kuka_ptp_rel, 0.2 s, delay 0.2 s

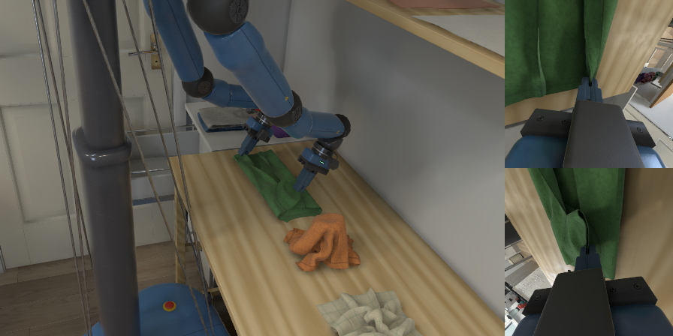R joints -21 34 36 10 -97 -69, 457 -28 824, -48 0 -88, 88 -2 -48, 4. L joints 4 15 63 -2 -111 -95, 391 243 813, -54 0 -84, -84 2 54, 4. Torso joints 780. Base. Camera -288 -1078 1665, 41 75 -52, 90 -44 7

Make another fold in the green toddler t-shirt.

R: PTP_REL {A1 0.14, A2 1.00, A3 -2.26, A4 0.24, A5 0.77, A6 -0.40}
R: GRIP(5.3)
L: PTP_REL {A1 0.02, A2 0.17, A3 -0.33, A4 0.00, A5 0.12, A6 -0.02}
L: GRIP(5.2)
